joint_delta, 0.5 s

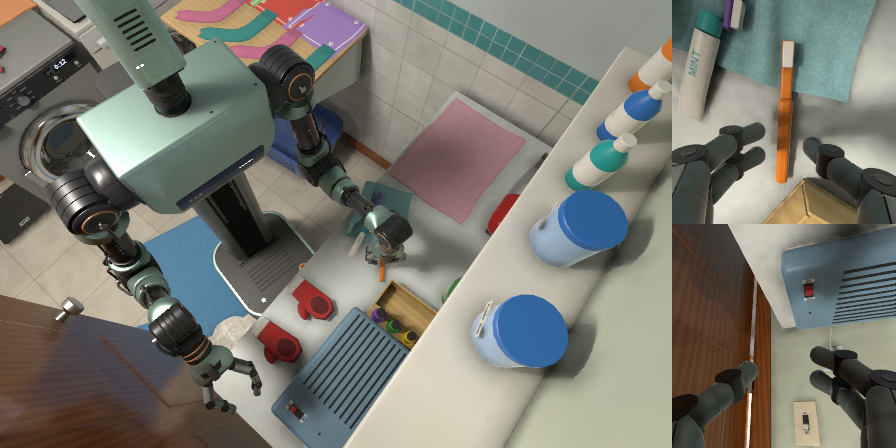R joints -4 12 137 7 -83 -81, 510 -260 1093, 77 0 -64, 0 100 0, 45, tips 0 -32 145, 12 31 146, -12 30 146. L joints 7 3 102 3 -109 -134, 450 252 900, 0 0 -100, 71 71 0, 32, tips 0 25 145, 12 -24 147, -12 -24 146. Torso joints 821. Base. Camera 611 -73 2033, -28 24 -93, 64 77 0

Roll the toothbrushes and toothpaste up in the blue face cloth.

R500500500500500500501t500500500i500500500m500501500 L497499480498523499498t500499500i500502500m500501500 B500500500
